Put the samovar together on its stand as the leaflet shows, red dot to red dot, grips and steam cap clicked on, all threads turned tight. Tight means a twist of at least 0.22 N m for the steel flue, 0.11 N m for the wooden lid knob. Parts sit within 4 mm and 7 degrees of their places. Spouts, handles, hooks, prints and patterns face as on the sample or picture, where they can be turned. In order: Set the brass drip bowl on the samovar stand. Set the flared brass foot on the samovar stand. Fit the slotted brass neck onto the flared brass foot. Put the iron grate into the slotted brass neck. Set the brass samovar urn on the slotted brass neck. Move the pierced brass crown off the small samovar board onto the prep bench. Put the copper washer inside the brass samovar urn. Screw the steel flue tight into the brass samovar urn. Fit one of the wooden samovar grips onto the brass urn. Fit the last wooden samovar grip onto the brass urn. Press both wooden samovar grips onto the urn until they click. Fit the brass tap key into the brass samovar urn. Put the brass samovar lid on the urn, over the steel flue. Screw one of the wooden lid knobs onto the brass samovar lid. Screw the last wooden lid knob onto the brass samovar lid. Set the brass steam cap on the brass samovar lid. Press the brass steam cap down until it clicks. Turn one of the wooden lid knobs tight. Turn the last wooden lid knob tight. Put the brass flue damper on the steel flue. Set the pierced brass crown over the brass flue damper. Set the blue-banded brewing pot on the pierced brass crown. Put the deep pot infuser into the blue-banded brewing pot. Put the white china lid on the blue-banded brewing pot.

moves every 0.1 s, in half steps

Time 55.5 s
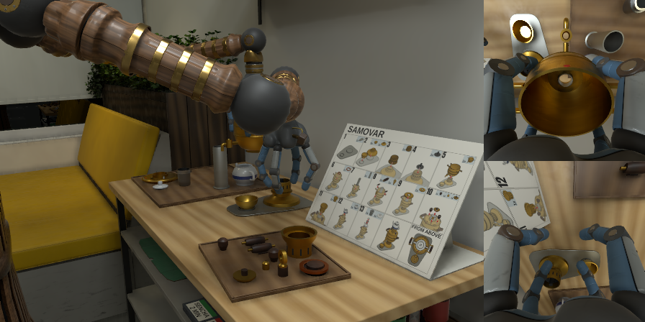C512 R529585553501600501412500547092t500444679i555500679m500555679r445500679e505519453 L512555622500600501405500533142t500582679i579501679m500420679r416501679e412496656

R500502397 L550504408e572496448
R498504398 L548508408e569498445
R499502400 L547514413e566508439
R499502400e476502417 L541526422e556512442
R499502400e475498420 L532532437e544512451
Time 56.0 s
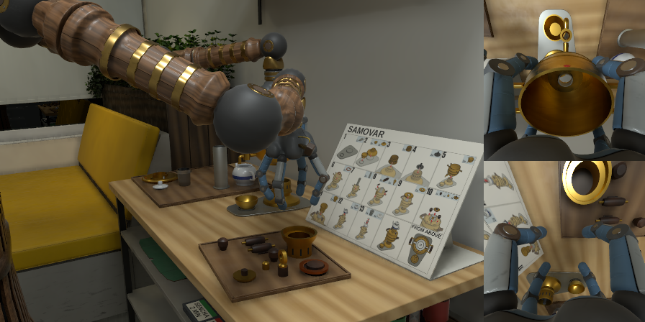C512 R529586525501600501412500547099t500441679i559500679m500559679r441500679e499521427 L526561598500600500406500533142t500582679i579501679m500420679r416501679e429497641

R499502402 L521536458e530514462
R498502406 L511538477e518518473
R496502415 L504530489e510518481
R498502422 L499518496e505512488
R499506434 L498506500e504502493
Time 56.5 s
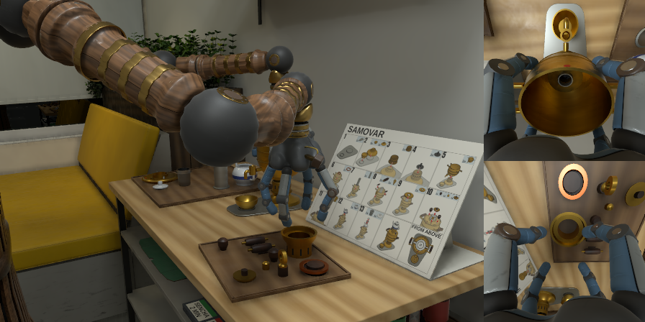C512 R529587500500600501412500547099t500441679i559500679m500559679r441500679e488521405 L529571593500600501406500533142t500582679i579501679m500420679r416501679e433502635

R498510449
R497514468
R498516482
R499510494
hold
